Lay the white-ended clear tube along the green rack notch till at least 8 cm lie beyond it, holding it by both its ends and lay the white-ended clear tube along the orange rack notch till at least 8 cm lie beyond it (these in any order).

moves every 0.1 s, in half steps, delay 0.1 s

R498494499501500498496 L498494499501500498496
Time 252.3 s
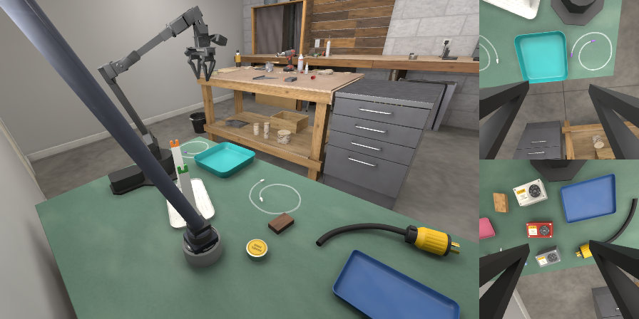C530 R600548298500600499439500579066 L464537470499600500439500579066

R493498505501498498500 L499496497501506498500
R485502515502494496493 L500500496501516498496
R467514537502486496500 L503508490501534498500
R447528558505476496496 L508520486501554498496
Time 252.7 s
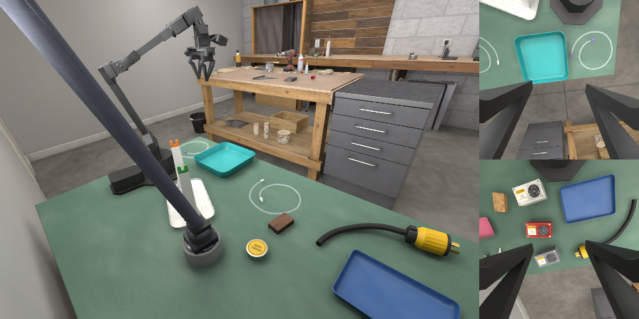C530 R599549300499600499437500578058 L464538469499600500445500583059

R423540581505466496500 L510532481500576496500
R404548599506458494496 L510538476500594496496
R391556612507452495500 L511540472501606494500
R384562620507450495496 L510540469501612494496
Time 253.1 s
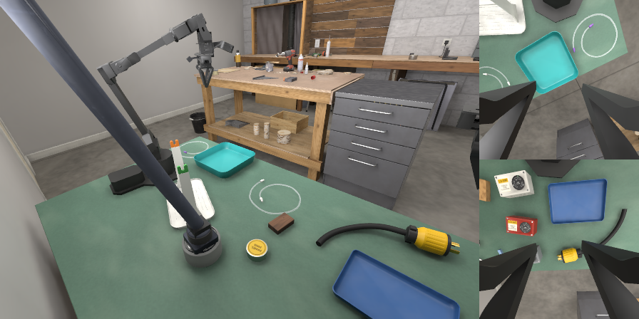C530 R587557314501600500424500565050 L467545467498600499488501599051

R384568624506448497500 L511540470501614494500
R381572629504448497496 L511540470500614496496
R381574629504448497500 L509538471498612495500
R381576629504450497496 L509538471498614495497
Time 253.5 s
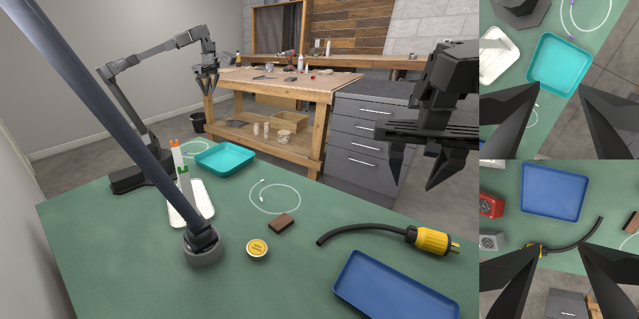C530 R569568333502600503409500542042 L470552463498600499550502587043

R382574628505450498500 L508538468499614493500
R383570630507450499495 L508538468499614493496
R383566630507450499500 L510538469499612493500
R381564629507450499496 L510538469498612495496
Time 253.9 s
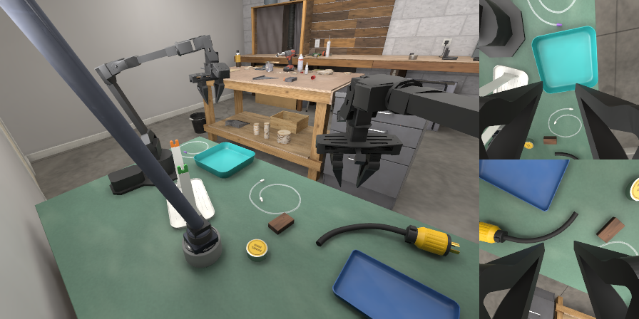C530 R551580352501600505401500516033 L472560458498600499591503540036

R380566628507450499500 L511538470498612495500
R379566630509450500500 L513540471498614495496
R380568628508452502500 L515544472500614496500
R383568626508454502500 L518546471499614497500
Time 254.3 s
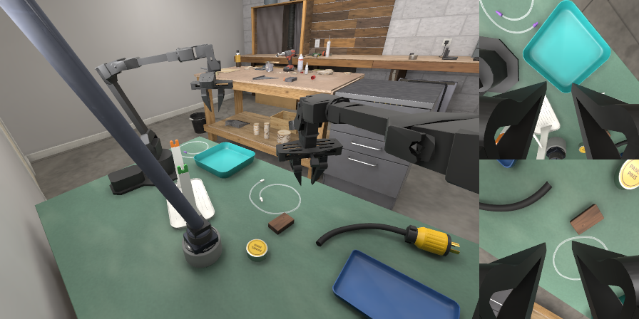C530 R533591371500600507401500490029 L474566454499600499598501478028

R393572615506462501500 L517546473498606499500
R403576605506470501500 L515544476500596500500
R419576588505480503500 L512536482500574500500
R434572573505488503500 L509526487500554500500
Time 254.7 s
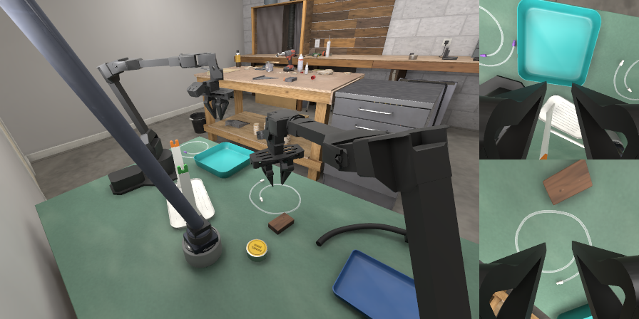C530 R519605386498600507404500472029 L476573451499600499572500431028

R449558557 L506518492500532500500
R463540544 L505510496500518500500
R474520532
hold
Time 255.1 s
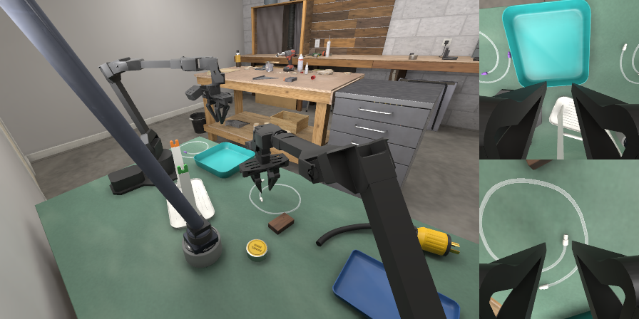C530 R513615393498600507405500470029 L477575450499600499562500421028

hold
hold
R493486510
R489496512
R487508516506504501500
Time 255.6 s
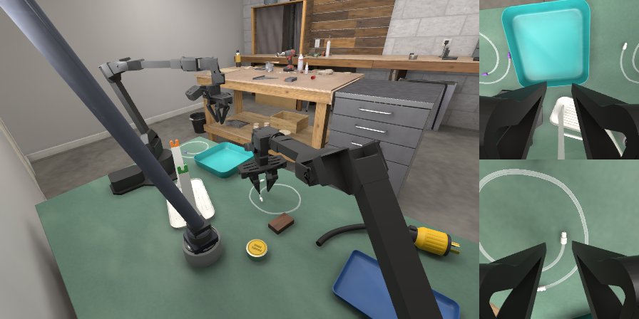C530 R512616394498600507405500470029 L477575450499600499561500421028

R483526518
R483538518506506501500
R484538517
R488528514504502502472
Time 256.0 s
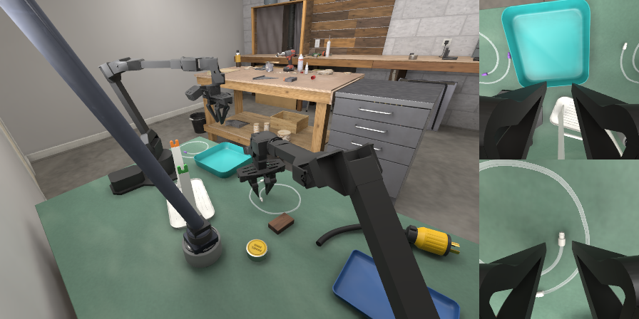C530 R511621395498600508404500472029 L477575450499600499561500421028

R493514510
hold
R499496511504500500500
hold
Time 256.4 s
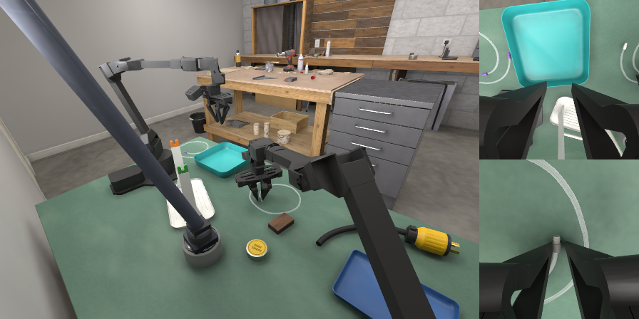C530 R509625395497600507404499472008 L477575450499600499561500421028

hold
hold
R506496510
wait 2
R506486510
R506474510
R507450504 L502502496
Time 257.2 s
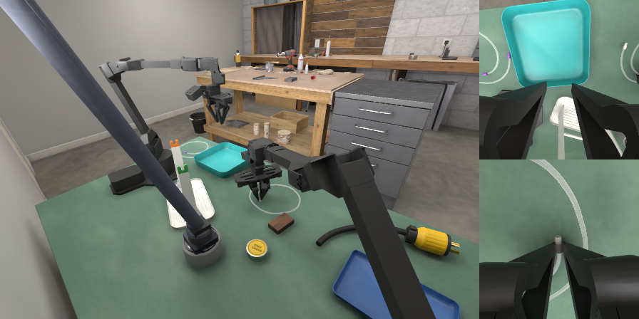C530 R509625395497600508404500472008 L477575450499600499561500421028

R506422492 L506504494
R506392472506498501500 L515514485
R505360448510496503500 L527526474
R507342422512492504500 L548544457
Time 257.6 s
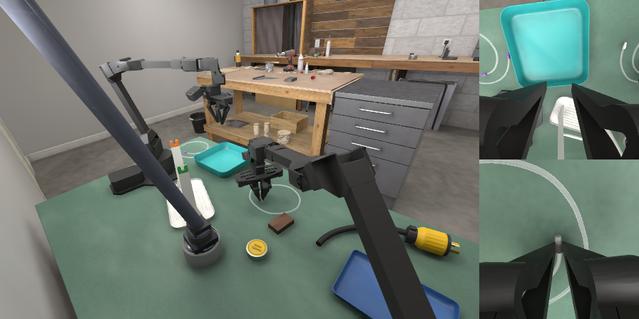C530 R510621392499600505404500472008 L478576449499600500561500421028

R510344401510490503500 L566560440
R512352388510490503500 L583574429
R511360386510490503500 L594580421
R511374395510490503500 L600582418
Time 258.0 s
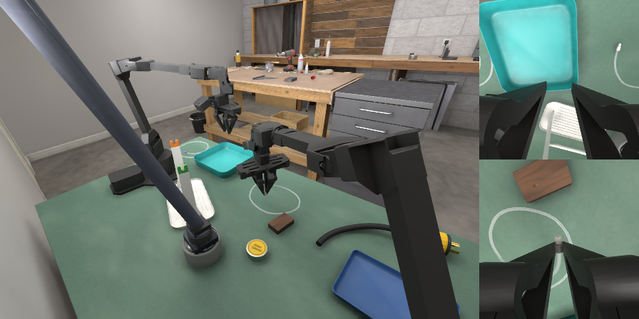C530 R513604378498600506405500468008 L487586440497600500561502421028

R508390409 L600584415
R507414431507494504500 L593584418
R504434454 L589586423
R502452471 L579584433
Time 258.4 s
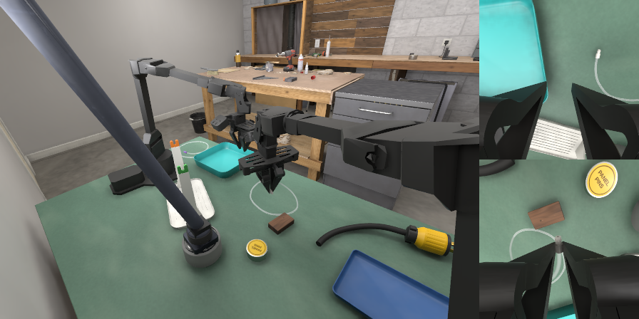C530 R514592365498600506406500465008 L501600429497600500561502421028

L569578444
L552558457
R498466495 L539538469
L527518478
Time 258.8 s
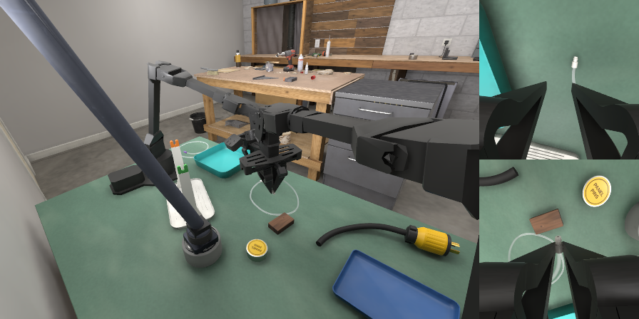C530 R514591363498600506407500464008 L510612421497600500561502421028

hold
hold
hold
L516502495
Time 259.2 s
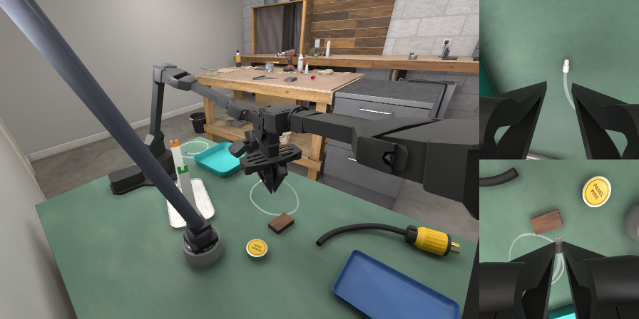C530 R515591363498600506407500464008 L511615420497600500561502421028

L521514495
R497466496 L525536495
L526550498
L523548499
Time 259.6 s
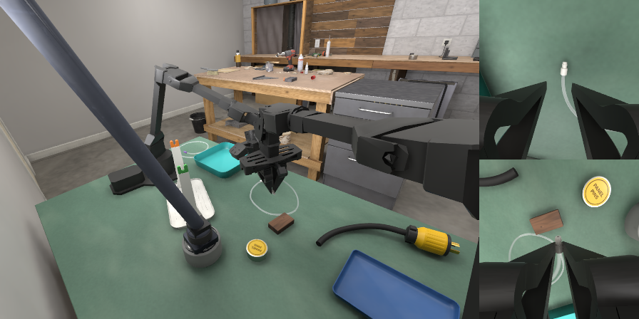C530 R515591363498600506407500464008 L512619419497600500561502421028

L516538500498500495472
L512522499
L506510501499500497500
hold
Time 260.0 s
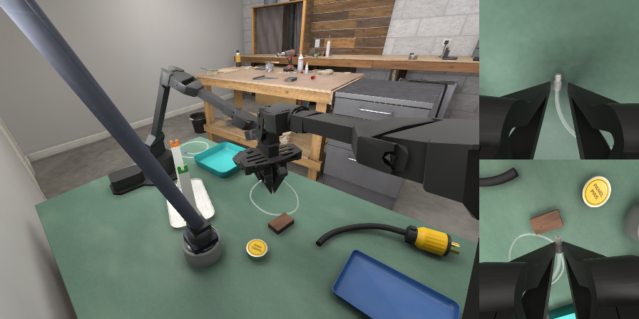C530 R515591363498600506407500464008 L515625419499600500561501421010

L502500501
hold
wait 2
R495458488505498507500 L498488504500494500500
R491446479504498514500 L493474505500490500500
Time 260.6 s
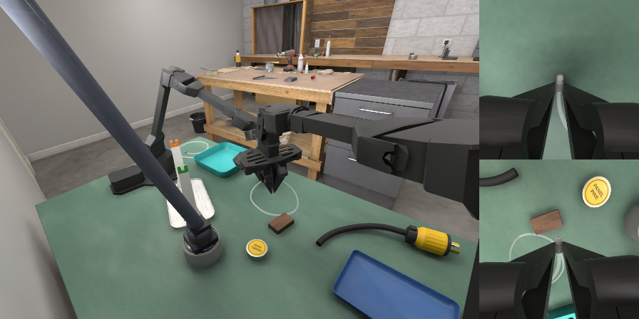C530 R514591363498600506407500464008 L515625419499600500561500421008

R486424463499498522500 L482446508500478500500
R484406449495498531500 L472414515498470499500
R486390433491498538500 L460378520498462495500
R485382426490498544500 L448352525498458492500
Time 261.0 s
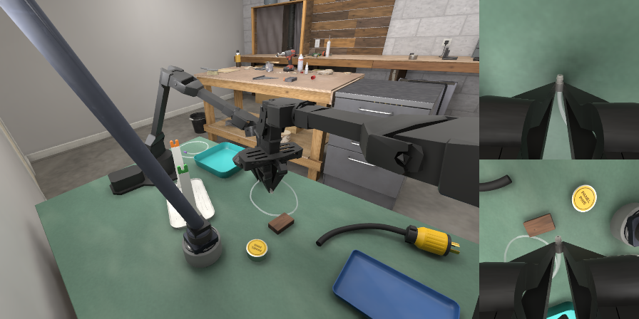C530 R512585357487599501408489463008 L511621420495600500569504428007

R488384425489498546500 L431348531498456492500
R492394426489498546500 L419350538499456493500
R497406426487498545500 L406358541499456493500
R500414428488498544500 L399362541499458493500
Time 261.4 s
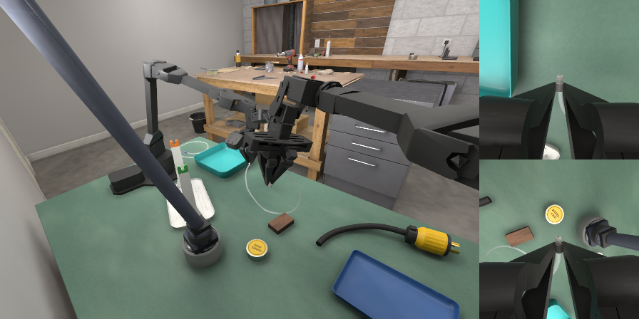C530 R510572347465593491413464465008 L501602425496600500584503447007

R499420429488498544500 L394368546499460493500
R496424430488498544500 L392370549499460493500
R493428428488500544500 L389378552499460493500
R490432425488500544500 L386384553498458495500
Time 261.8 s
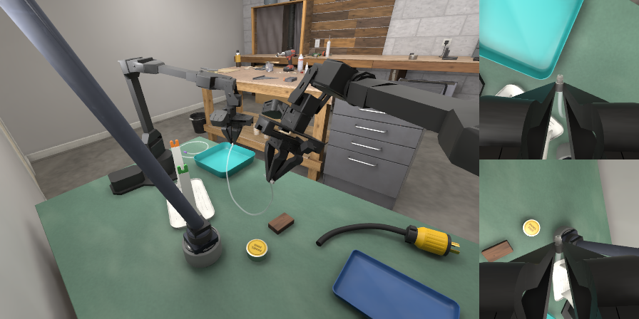C530 R509563337446582482424443469008 L485585431497600500594503467007

R482444423487500545500 L379396553498456495500
R472456420487498545500 L374404553500456496500
R464470418486498547500 L372414554500454496500
R456480416486498547500 L370422553500454496500
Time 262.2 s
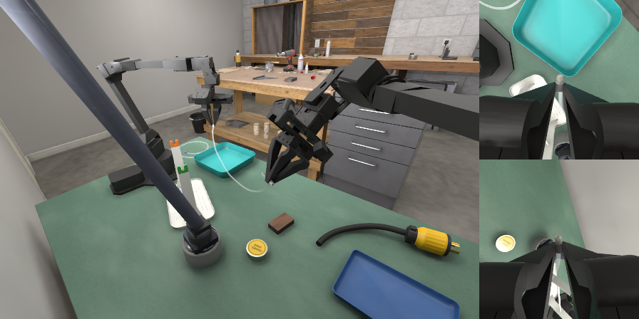C530 R507557327429566474439425476008 L468570439498600499599502489008

R451490417485500546500 L370436549500454496500
R446498423485500544500 L372452541500456496500
R436512429486500543500 L378478526499458497500
R428522435490500540500 L384502513499462497500
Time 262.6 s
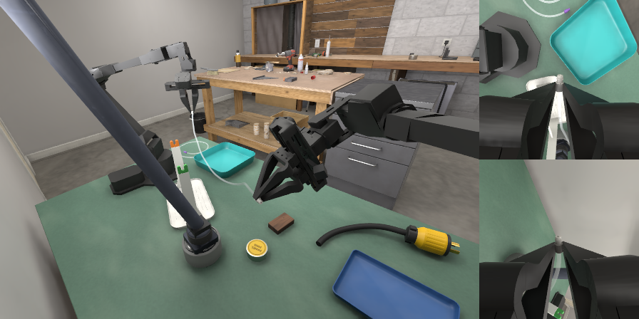C530 R499558315416544468458410485008 L449561446499600499599501514008

R426528443490502536500 L396522499501466498500
R429528451493502530500 L410534491501472498500
R441522462495502522500 L432534487501480498500
R456518472496500516500 L451528490500486500500
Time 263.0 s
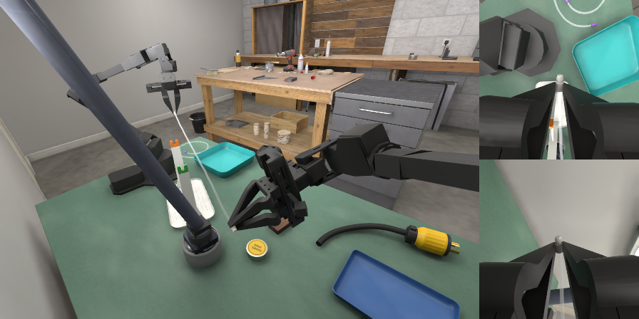C530 R489564308410527466475404491008 L434564446500600499595501532008

R474512481 L469516495
L480508499500496500500
hold
hold
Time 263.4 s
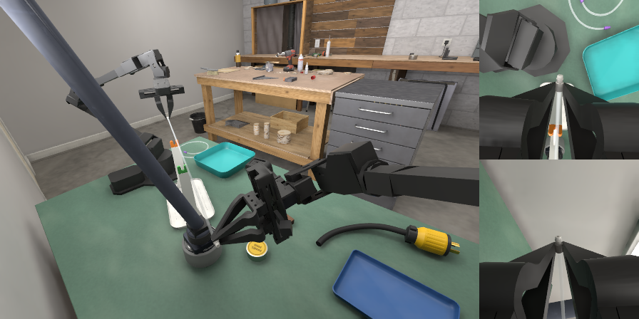C530 R485565305408522466480402492008 L430566445500600498593501536007

R496500495
R496502495
R494506494 L495508502
R492514494 L495518502
R490526493499498502500 L497534501
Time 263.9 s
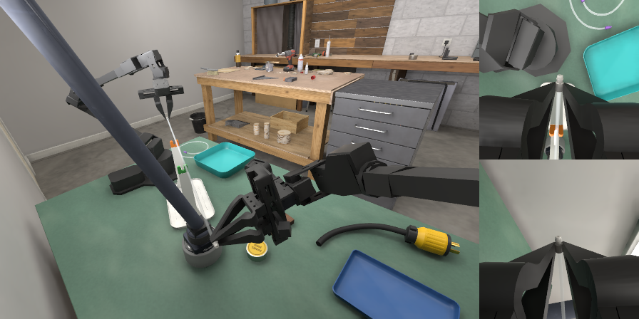C530 R484566305408522466480402492008 L429567445499600498593501536007

R489540492 L500546500
R490552493 L500556500
R494560494 L502562501
R504562502499496502500 L504568497496500495500
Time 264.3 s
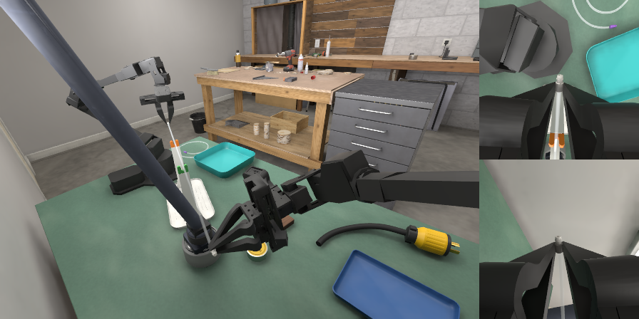C530 R483572305408521466480402492008 L429574444499600498593502536007

R515562510502492501500 L507570495490502493500
R532560526505484503500 L512570490481506490500
R547558539507476504500 L516568488473508488500
R562552553508470506500 L519564485468510488500
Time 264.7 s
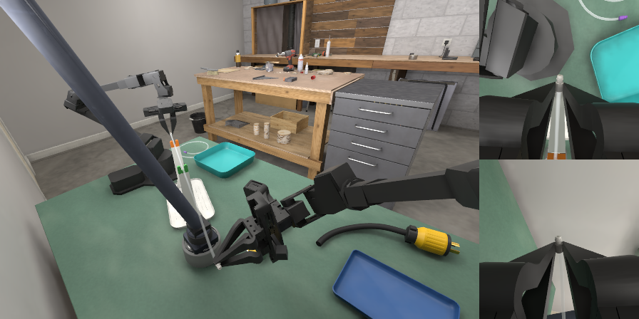C530 R486582307410522462481402489008 L430585443501600492594502533007

R571548563508466506500 L525558484466510487500
R575542567508464506500 L528552481467512489500
R573538566508464506500 L529548479471512491500
R563528556506470506500 L526540482477510497500
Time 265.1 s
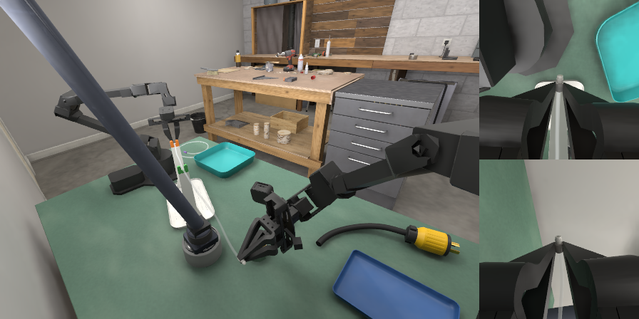C530 R496590315418521447486402483008 L434593440507597475597500525007

R549520544504478505500 L519530485483508498500
R531510528 L512518490
R517502516504492502500
hold
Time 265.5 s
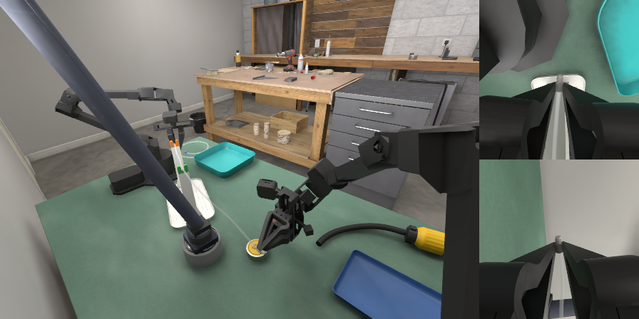C530 R503594321424520438490403480008 L437597438508594467598499520007

hold
L501504498496500503540
L501504498496500503540
L501504498499500502540
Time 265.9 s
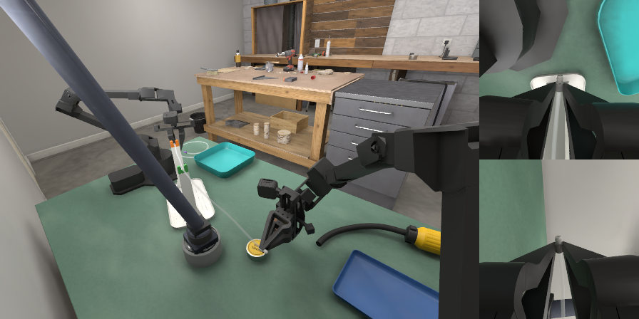C530 R503594321425521437490403479008 L437598438508594466598499520015

L501504498499498502540
L501502498499498502538
hold
hold
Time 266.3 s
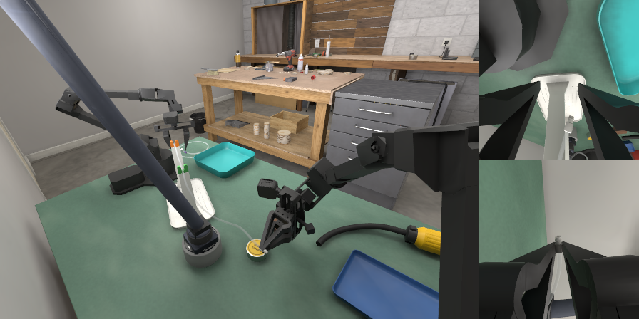C530 R503594321425521437490403479008 L437598438507594466598500520051

hold
hold
hold
L502502501
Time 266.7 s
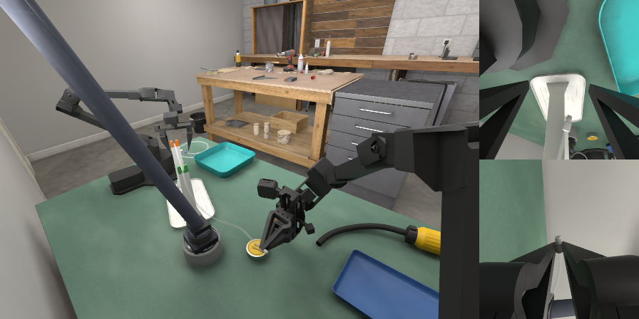C530 R503594321425521437490403479008 L437598438507594466598500521066

L502498508
L503492520
L509480539499500502500
L517464557501500503500
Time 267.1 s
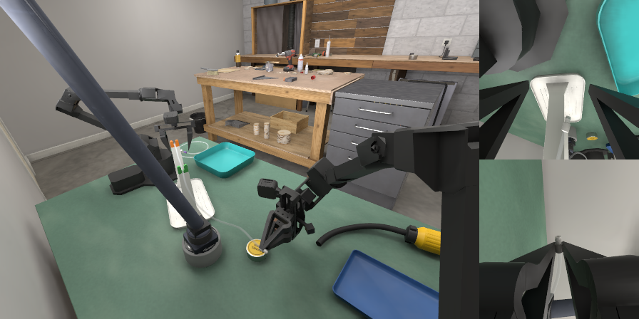C530 R503594321425521437490403479008 L437598440507594466598500520066

R501494507 L532448571505500503500
L548434580510498503500
R506496514507496499500 L568422577516498504500
R511500522514492494500 L586412573522500505500
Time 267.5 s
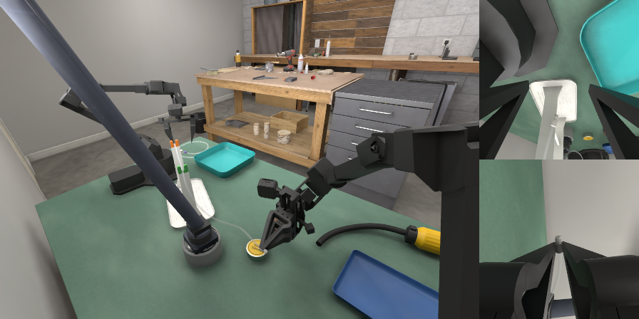C530 R503594322425521437490403479008 L441591450506595469598501520066

R521506538526486489500 L598408563527500505500
R529512552535482485500 L601408554528502503500
R535518566546478481500 L589416545526502502500
R539524575554476479500 L573430537521502502500
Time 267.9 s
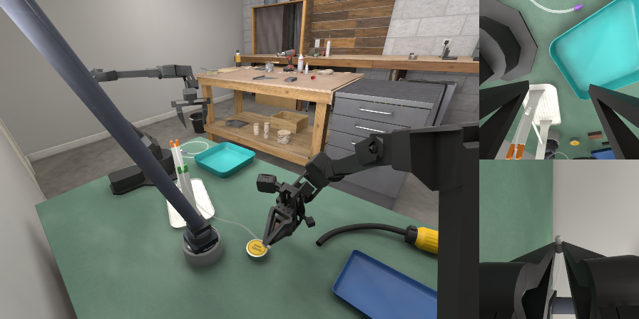C530 R506596326432533435486407467008 L455578460503598482598501521066

R540526582559476479500 L551450527515502501500
R538528586562476481500 L534468518
R529530586564478482500 L519480510
R520534586565478485500 L512486504503500499500
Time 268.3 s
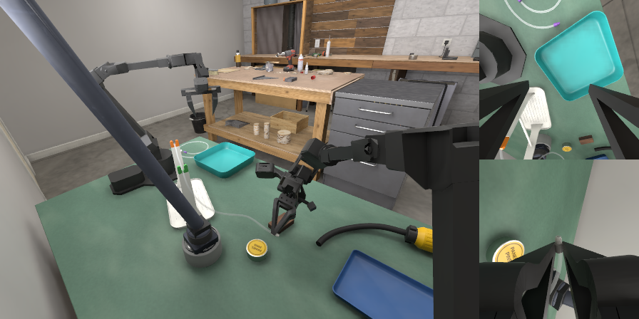C530 R513600338444558441483422439008 L462571464501599489598501520066

R505536584566482487500 L508490502
R492538587565484489500
R483540588566486492500
R478540588566488495500
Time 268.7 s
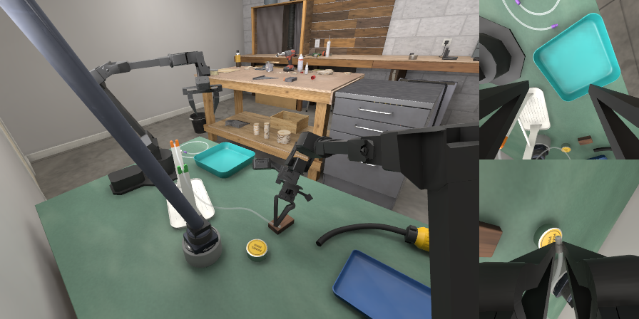C530 R514607350454579459486448416008 L463570464501599490598501520066

R475540589564488498500
R473540585561490501500
R471544575551490502500
R469546567542490502500
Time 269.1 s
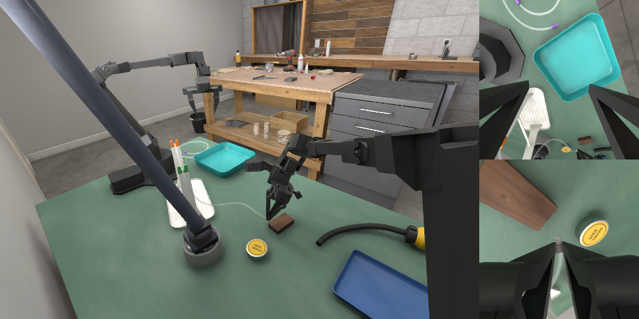C530 R510614363457589485492479403008 L463570464501599490598501520066

R468544556533490502500
R469538545525492500500
R473524538518494500500
R477512531515494501500
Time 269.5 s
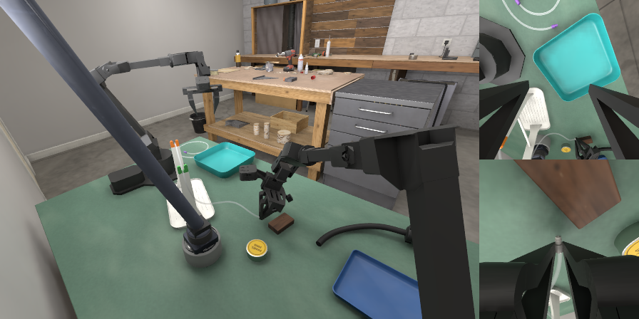C530 R507622371457590497497495400008 L463570464501599490598501520066

hold
hold
hold
hold
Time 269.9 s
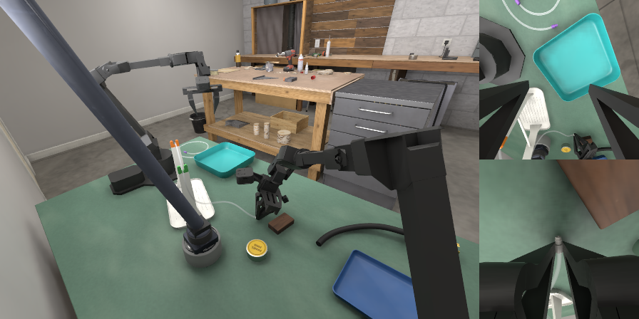C530 R505623373457590499499498400008 L463570464501599490598501520066

L501496494496506498493
L495502484490516497486
L486510467479532498500
L472520451467546498491
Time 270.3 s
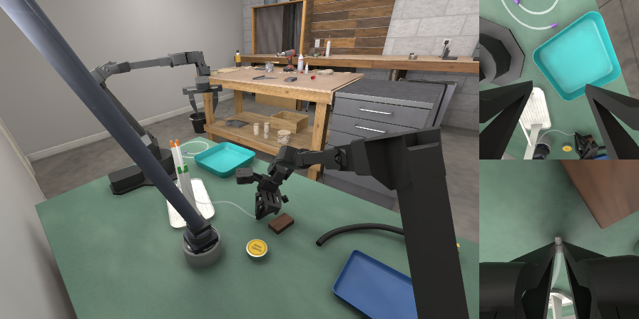C530 R505623373457590499499499400008 L463571463501599487599500516052

L461528434457560500500
L452532420450570505493
L448534414445576509500
L446536410444580516492
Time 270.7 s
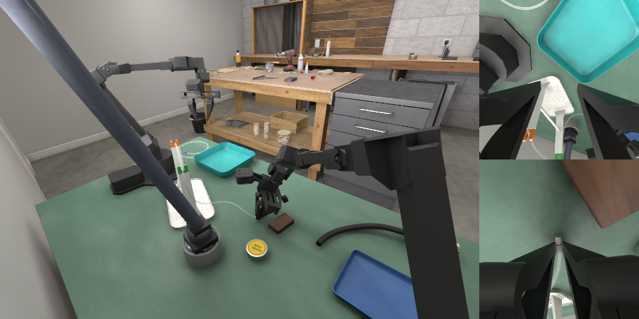C530 R505623373457590499499499400008 L457575453493594467598501482038

L446538410446582525500
L444536414449582532500
L447534420454576535500
L452530429462568534500
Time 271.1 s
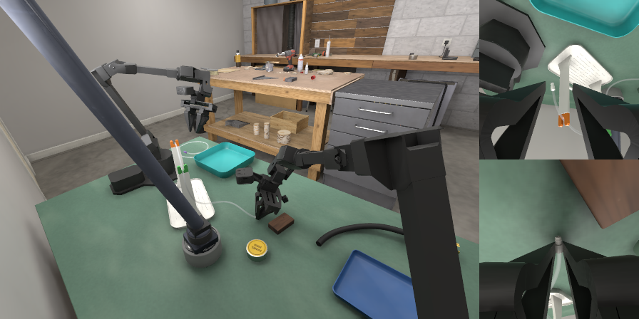C530 R505623373457590499499499400008 L450581440464580452581501441030

L461524445472554528500
L471516460482540522500
L481510476488524514500
hold
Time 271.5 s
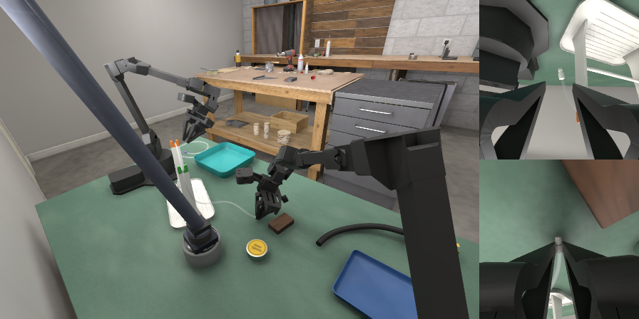C530 R505623373457590499499499400008 L444585432441566455561500421030

hold
L496500495498502504500
hold
L496498498
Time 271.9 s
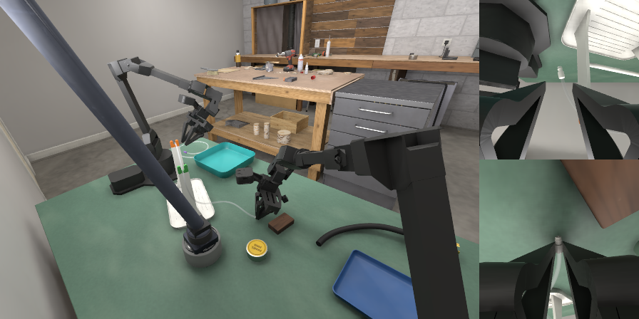C530 R505623373457590499499499400008 L444585431438565455558500419030

L496498498
L494502494
L490508490
L482520483
L474528477
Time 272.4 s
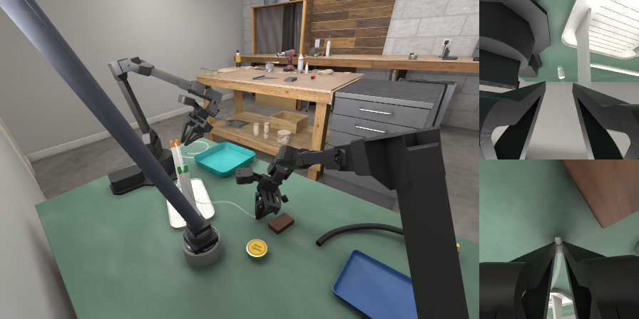C530 R505623373457590500499499400008 L443586430437564456558500419030

L468534474
L468534471
L472526476
L478516482
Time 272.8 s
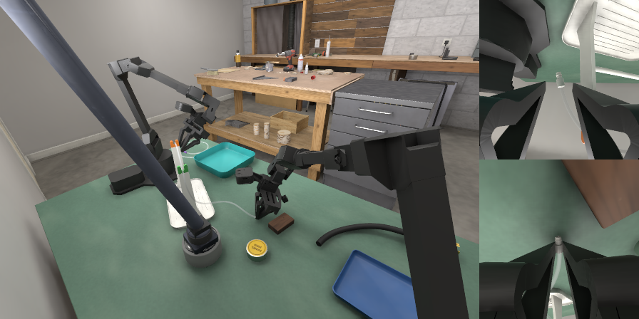C530 R505623373457590500499499400008 L439592427436562456558501418030

L486508488
hold
hold
L497496496500500496470
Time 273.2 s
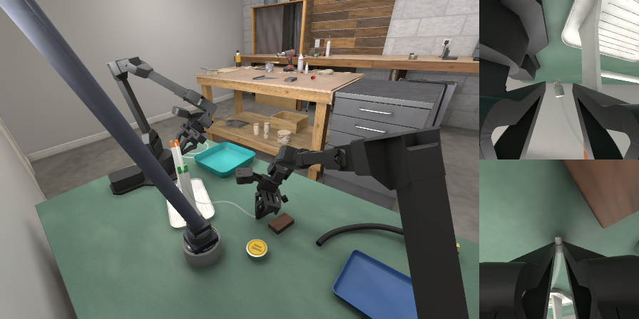C530 R505623373457590500499499400008 L437594425436562456558501418030

hold
hold
hold
hold
